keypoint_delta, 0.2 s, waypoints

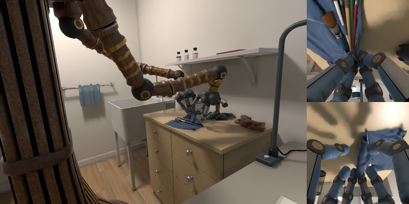R 287 274 932, -21 91 37, -93 -30 21, 56, tips 0 -37 179, 38 0 179, 0 38 179, -38 0 179. L 239 283 1018, 21 90 -37, 30 30 90, 1, tips 0 10 182, 11 -2 184, 1 -11 184, -11 1 184. Base. Camera 494, -1 18 98, 100 7 0

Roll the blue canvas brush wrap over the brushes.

R500499498496500501504502500t500502500i498500500m500498500r502500500 L500500499499499496502501504t500485492i477501489m499523488r523499488 B500500500
